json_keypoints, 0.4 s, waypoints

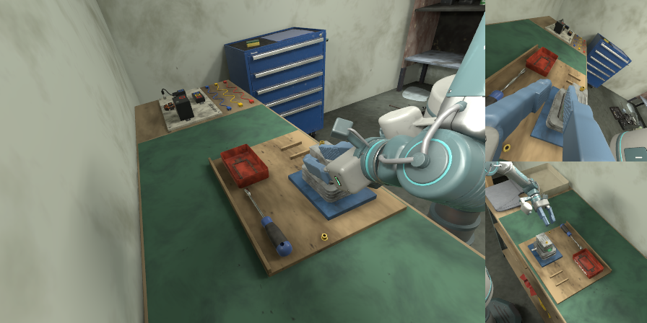R 564 -72 1019, -14 -89 -43, -97 4 23, 26. Base. Camera 862 238 1317, -29 -77 -57, -87 46 -16
{"arm": {"points": [580.7, 34.6, 1071.4, 586.7, -73.1, 1014.0, 541.5, -71.3, 1024.7]}, "base": [0.0, 0.0, 0.000]}

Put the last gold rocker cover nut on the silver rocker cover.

{"arm": {"points": [610.7, 84.3, 1011.4, 626.8, -22.8, 954.6, 581.7, -25.2, 965.4]}}
